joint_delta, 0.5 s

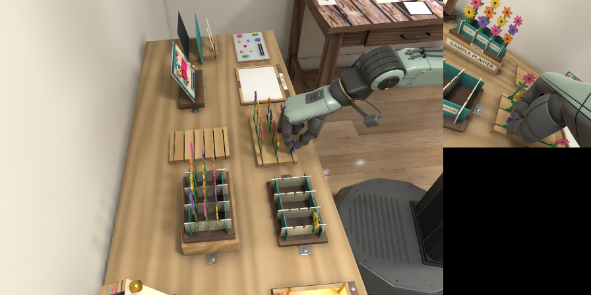R joints -25 -12 113 -16 -60 23, 495 155 62, 11 2 -99, 99 7 11, 0, tips 20 46 148, 22 65 150, 8 53 89, -13 48 79. Torso joints 740. Base. Camera 532 702 658, 18 -63 -75, -98 -21 -6

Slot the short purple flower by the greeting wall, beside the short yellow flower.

R495503534502462493500t502515495i503485494m500500496r500500496 B500500500
